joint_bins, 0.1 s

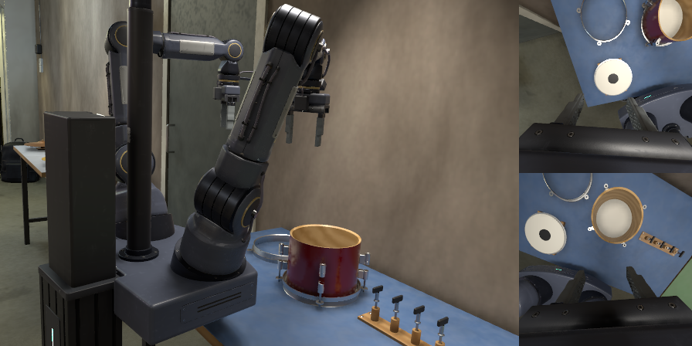R joints -18 10 15 92 -19 90 13, 372 -120 440, 0 0 -100, 37 -93 0, 68. L joints -23 5 -6 90 -18 91 -8, 385 210 445, -1 0 -100, -44 -90 1, 70. Torso joints 594. Base. Camera -509 -883 575, 68 71 -19, 73 -68 6

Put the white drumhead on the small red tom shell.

127 131 130 140 127 116 125 125 132 125 126 142 127 114 111 129 128 128 128 128
